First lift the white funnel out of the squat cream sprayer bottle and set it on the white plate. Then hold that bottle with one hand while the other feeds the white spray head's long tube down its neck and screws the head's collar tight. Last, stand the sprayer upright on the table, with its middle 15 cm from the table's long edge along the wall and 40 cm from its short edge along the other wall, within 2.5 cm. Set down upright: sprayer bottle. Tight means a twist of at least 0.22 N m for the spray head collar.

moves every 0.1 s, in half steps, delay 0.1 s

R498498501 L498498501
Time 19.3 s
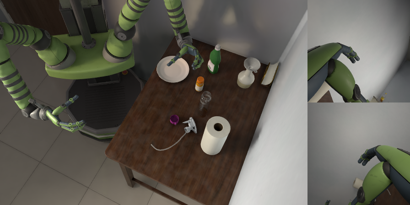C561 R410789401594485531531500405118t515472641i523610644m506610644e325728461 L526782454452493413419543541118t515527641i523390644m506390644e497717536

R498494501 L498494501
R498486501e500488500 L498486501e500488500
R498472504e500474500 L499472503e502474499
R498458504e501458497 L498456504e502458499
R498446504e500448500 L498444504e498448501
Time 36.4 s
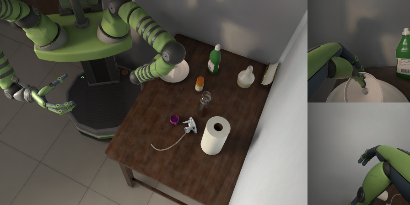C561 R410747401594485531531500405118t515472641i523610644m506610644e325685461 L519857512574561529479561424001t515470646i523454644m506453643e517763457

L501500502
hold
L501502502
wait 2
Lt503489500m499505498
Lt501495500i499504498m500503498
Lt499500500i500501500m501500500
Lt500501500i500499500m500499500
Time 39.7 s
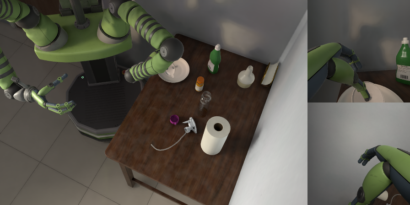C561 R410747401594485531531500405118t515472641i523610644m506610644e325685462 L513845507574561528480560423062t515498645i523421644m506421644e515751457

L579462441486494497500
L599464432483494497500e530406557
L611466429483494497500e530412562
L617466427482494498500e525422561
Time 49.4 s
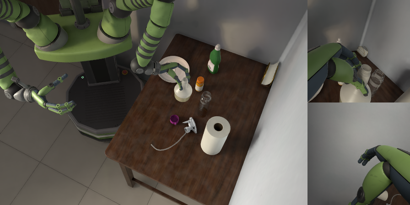C561 R410747401594485531531500405118t515472641i523610644m506610644e325685462 L526811443559566453428516432035t514488647i523438644m506438644e507699482

L402506407500544500500
L403508409498544501500
L403512411498542501500t504480500i498516494m500508496
L402522414498542501500
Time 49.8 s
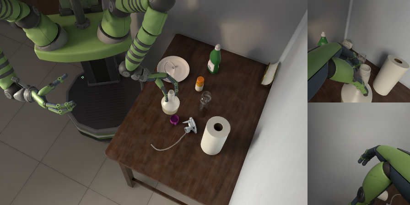C561 R410747401594485531531500405118t515472641i523610644m506610644e325685461 L509813426545566440414516452035t514488647i523438644m506438644e502703473

L401532420500540500500
L401540423500540500500e469552437
L400548428500538500500
L399554431498538501500
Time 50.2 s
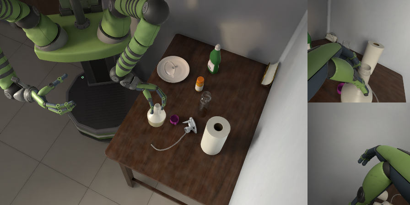C561 R410747401594485531531500405118t515472641i523610644m506610644e325685462 L492820412531566432405516473036t515488647i523437644m506438644e497711462

L399558431498538501500
L400558433498536501500t502481501i497518493m500508497
L405558436500536500500
L416556444500532500500
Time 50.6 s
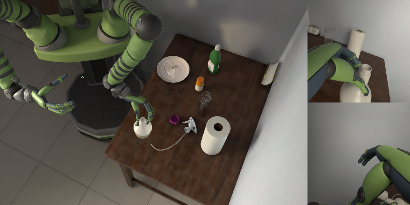C561 R410747401594485531531500405118t515472641i523610644m506610644e325685462 L475830400516566427402516493036t515488647i523437644m506438644e489721452

L430554454500526500500e471560462
L447550466498520501500e479554469
L465546478498514501500e486550476
L482540488
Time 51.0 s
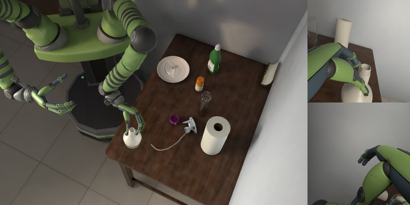C561 R410747401594485531531500405118t515472641i523610644m506610644e325685462 L464839393506566425401516506035t515488647i523437644m506438644e484730446

L493532497
L498524501
L499516503t501481501
hold
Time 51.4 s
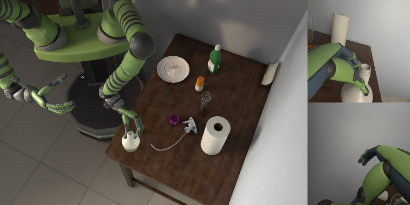C561 R410747401594485531531500405118t515472641i523610644m506610644e325685462 L463844392505566425402516508036t515488647i522437644m506438644e483735444

L499502503
hold
hold
Rt500505502i500495500m500494500 L500502500t500490501i499509497m500504499
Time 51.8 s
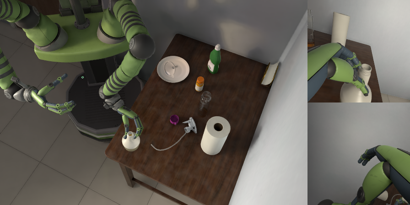C561 R410747401594485531531500405118t515472641i523610644m506610644e325685462 L463845392505566425402516508035t515488647i523437644m506438644e483735444

Rt500511502i500489500m500489500 Lt499500500i499500500m500501500
Rt500511502i500488500m500488500 Lt500501500i500499500m500499500
Rt500509503i500488500m500488500 Lt500501500i500498500m500498500
Rt500509501i500488500m500488500 Lt500501500i500498500m500497500
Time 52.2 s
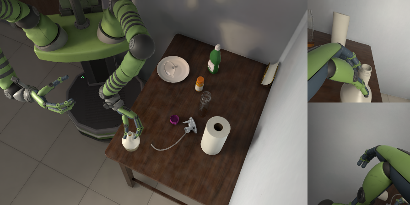C561 R410747401594485531531500405099t515484644i523597644m506597644e325685462 L463845392505566425402516508040t515491647i523435645m506436645e483735444

Rt500509500i500488500m500488500 Lt500502500i500497500m500497500
Rt500505498i500488500m500488500 Lt500508498i500489499m500488499
Rt500503499i500489500m500489500 Lt500511498i500488499m500488499
Rt500501497i500495500m500495500 L501498502t500510498i500491499
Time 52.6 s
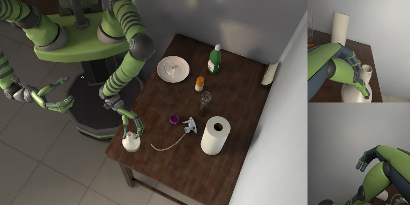C561 R410747401594485531531500405079t515488645i523582644m506582644e325685462 L463845392505566425402516508057t515498645i523426644m506426644e483735444

Rt500507499i500497500m500496500 Lt500502500
Rt500509501 Lt500496501
Rt500511502 Lt500494501
Rt500507502i500494499m500497499 Lt500495500
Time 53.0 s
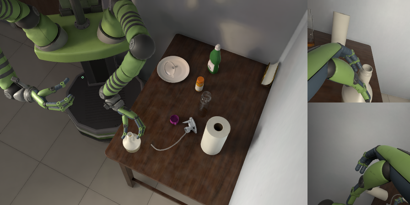C561 R410747401594485531531500405065t515499645i523579644m506578644e325685462 L463845392505566425402516508061t515499645i523422644m506423644e483735444

Rt500501500i500499500m500501500
Rt500503501i500498500m500499500 Lt500499500
Rt500502500i500503501m500501501
Rt500502500i500502500
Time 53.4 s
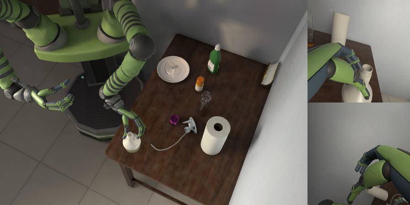C561 R410747401594485531531500405060t515503646i523577644m506578644e325685462 L463845392505566425402516508058t515495646i523422644m506423644e483735444

Rm500501500
hold
hold
L501496504
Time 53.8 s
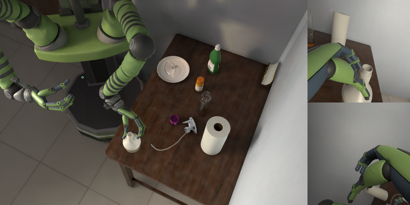C561 R410747401594485531531500405060t515503645i523579644m506578644e325685462 L463845392505566425402516508058t515496646i523422644m506423644e483735444

L498492508
L500486517
L496476527
L499468537
